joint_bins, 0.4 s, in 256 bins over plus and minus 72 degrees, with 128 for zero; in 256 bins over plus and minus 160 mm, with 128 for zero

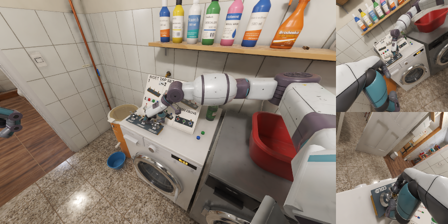R joints 113 73 -93 117 82 -43 -18, 674 -295 63, 21 -12 -97, 51 86 1, 11, tips 25 35 132, 27 76 134, 9 56 79. L joints 103 59 -46 120 104 -84 -8, 580 180 319, 0 1 -100, -35 94 1, 28, tips 24 -24 133, 25 -92 135, 9 -54 93. Torso joints 413. Base. Head -37 37. Camera 213 -52 529, 64 -48 -60, -60 -80 0

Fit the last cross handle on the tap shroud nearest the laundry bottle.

128 128 128 128 128 128 128 59 128 118 128 126 140 128 128 128 134 128 128 128 128 128 128 128 61 128 128 128 128 128 128 128 128 128 128 128 128 128 128 128
